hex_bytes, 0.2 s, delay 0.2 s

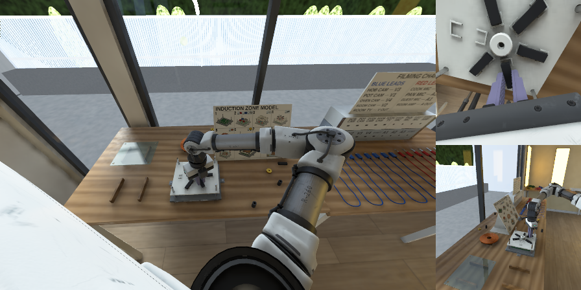R -75 549 361, 0 100 -1, 84 1 54, 14. Base. Camera 629, 0 68 73, 100 0 0

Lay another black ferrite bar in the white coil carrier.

8007FD82C800800800FFF800800800
